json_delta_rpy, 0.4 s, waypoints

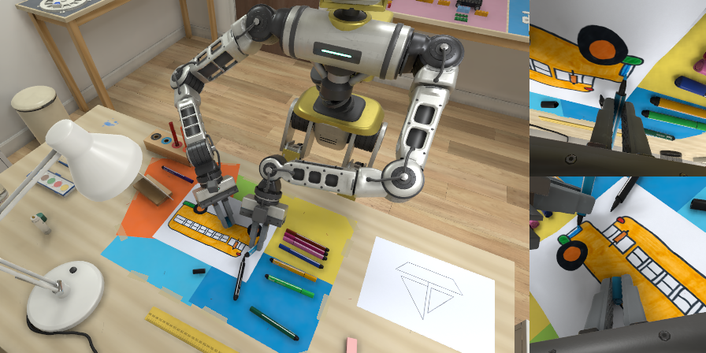R 446 -146 17, 32 51 -80, 85 -53 0, 12. L 484 -36 38, 60 5 -80, -9 100 0, 11. Base. Camera 840 168 777, -59 -29 -75, -44 90 -1

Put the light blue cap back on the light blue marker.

{"right": {"position": {"x": -1.6, "y": -0.8, "z": -6.8}, "rotation": {"roll": -0.5, "pitch": 0.7, "yaw": -0.1}, "grip": 0.00}, "left": {"position": {"x": -15.0, "y": 1.2, "z": -2.0}, "rotation": {"roll": -0.1, "pitch": 0.3, "yaw": 0.0}, "grip": 0.00}}
